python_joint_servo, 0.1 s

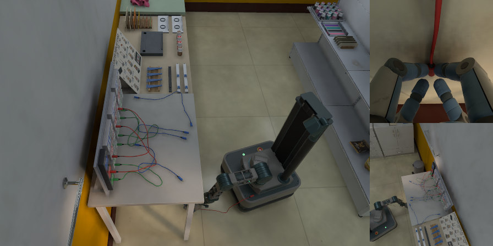R joints -55 60 86 87 13 -27 -22, 628 21 25, 54 -26 -80, 82 40 42, 18, tips 0 -18 158, 19 0 157, 0 19 158, -19 0 158. Torso joints 17. Base. Camera 1003 762 2189, -23 -56 -79, -94 33 4
arm.servo_j([-0.954, 1.044, 1.495, 1.525, 0.235, -0.475, -0.389])
arm.gripper.move(0.018)
arm.move_thumb(0.000, -0.018, 0.158)
arm.move_index(0.019, 0.000, 0.157)
arm.move_middle(0.000, 0.019, 0.158)
arm.move_ring(-0.019, 0.000, 0.158)
torso.move(0.017)
base.move(0.000, 0.000, 0.000)

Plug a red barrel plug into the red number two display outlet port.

arm.servo_j([-0.952, 1.043, 1.501, 1.520, 0.235, -0.477, -0.388])
arm.gripper.move(0.004)
arm.move_thumb(0.000, -0.010, 0.153)
arm.move_index(0.005, 0.000, 0.149)
arm.move_middle(0.000, 0.004, 0.149)
arm.move_ring(-0.005, 0.000, 0.150)
